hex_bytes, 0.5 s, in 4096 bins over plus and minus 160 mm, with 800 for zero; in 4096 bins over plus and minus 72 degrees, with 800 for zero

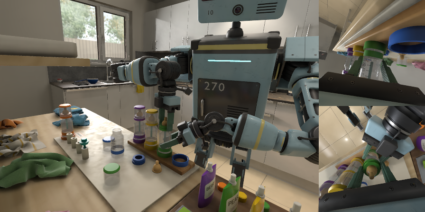R 31 233 608, 0 100 0, 49 0 -87, 49. L 33 306 608, -84 51 18, -21 0 -98, 50. Base. Camera 380, 1 25 97, 100 -3 0

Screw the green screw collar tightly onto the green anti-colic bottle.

8048098047F37FFD3198F800800800800800800A2E800800800
